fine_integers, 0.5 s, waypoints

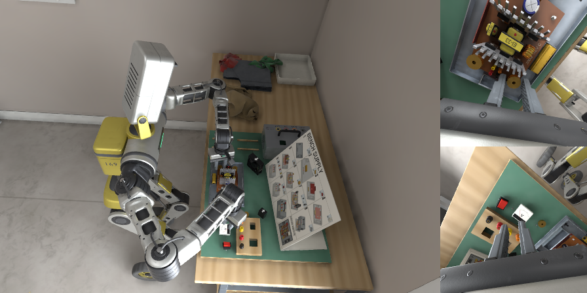R 382 -254 964, 0 0 -100, -76 66 0, 19. L 349 77 873, 0 0 -100, -96 -29 0, 28. Base. Camera 310 -743 1988, 2 64 -76, 100 3 5
38227,-25384,96434,-13032,28555,14,1871,34865,7748,87266,25166,-18756,-1,2834,0,0,0

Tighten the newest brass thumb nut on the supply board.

38236,-25381,96443,-13035,28554,5,1871,34837,7754,87282,29304,-11278,30,1953,0,1,1
